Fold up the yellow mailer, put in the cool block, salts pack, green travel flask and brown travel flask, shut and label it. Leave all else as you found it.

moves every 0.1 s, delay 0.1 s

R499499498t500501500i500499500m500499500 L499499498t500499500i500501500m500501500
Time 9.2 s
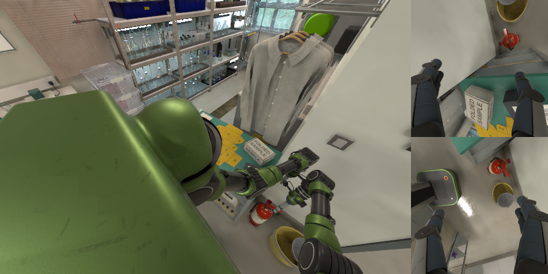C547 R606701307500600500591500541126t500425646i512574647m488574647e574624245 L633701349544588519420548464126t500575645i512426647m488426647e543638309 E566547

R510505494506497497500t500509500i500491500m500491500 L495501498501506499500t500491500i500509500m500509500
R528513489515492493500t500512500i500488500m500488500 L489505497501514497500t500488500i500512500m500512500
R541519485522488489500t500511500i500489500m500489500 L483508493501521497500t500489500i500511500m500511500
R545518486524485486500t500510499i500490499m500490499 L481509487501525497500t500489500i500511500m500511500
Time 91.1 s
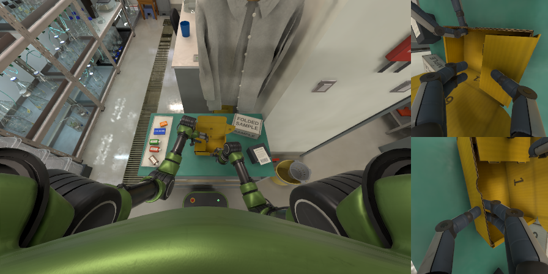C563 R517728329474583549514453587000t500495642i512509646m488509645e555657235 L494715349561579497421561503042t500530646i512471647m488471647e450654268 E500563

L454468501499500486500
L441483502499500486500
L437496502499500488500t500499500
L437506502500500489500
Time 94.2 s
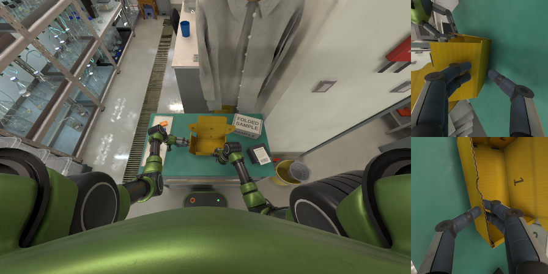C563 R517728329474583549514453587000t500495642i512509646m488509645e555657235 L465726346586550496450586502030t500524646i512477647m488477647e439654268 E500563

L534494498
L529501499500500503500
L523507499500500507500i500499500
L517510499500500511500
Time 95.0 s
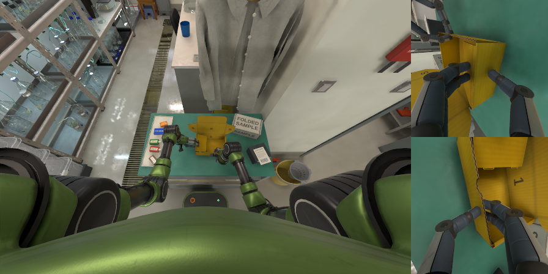C563 R518728329474583549514453587000t500496642i512509646m488509645e555657236 L480728345575566497434575503031t500524646i512477646m488477646e444655264 E500563

L508515499501500523500
L508516499500500524500
L508515499500500525500i500502501
L506512499501500525500
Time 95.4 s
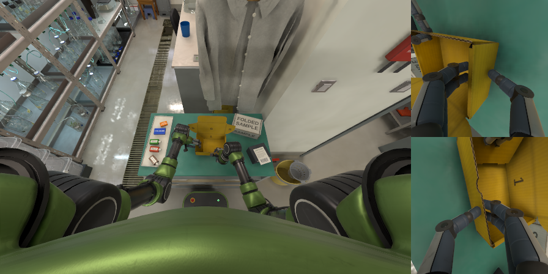C563 R517728329474583549515453587000t500496642i512509647m488509645e555657236 L482733346554584498416554504032t500524646i512475646m488475646e447655265 E500563

L505511499501500524500m500503500
L504509499501500524500i500503500
L504508499500500524500
L503506499500500524500
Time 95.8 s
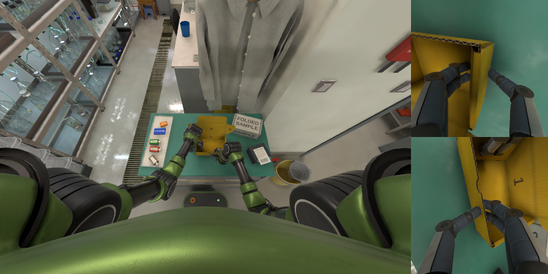C563 R517728329474583549514453587000t500496642i512509647m488509645e555657236 L483736345527596499404527504030t500524646i512477647m488477646e452654268 E500563

L502505499500500523500i500501500
L500504500501500516500t500501499
hold
Li500499501m500500501
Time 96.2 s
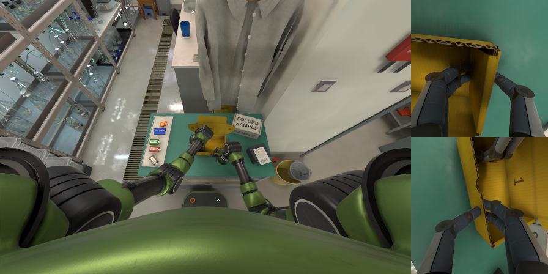C563 R517728329474583549514453587000t500496642i512509647m488509645e555657235 L484737345504600500400504504029t500524645i512479646m488478646e459651274 E500563

L498501499
Lt500500501m500499501
Lt500497501i500501500m500501500
L498502500499500502500t500496501i500501500
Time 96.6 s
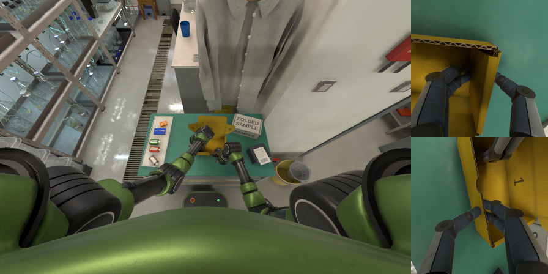C563 R517728329474583549514453587000t500496642i512509647m488509645e555657235 L484737345503600501400503505030t500525645i512478647m488478647e460651274 E500563

L497502500499500503500t500495500
L496502500499500504500t500494500
L495502500t500494498i500506499m500506499
L494503500t500485493i500515495m500515495
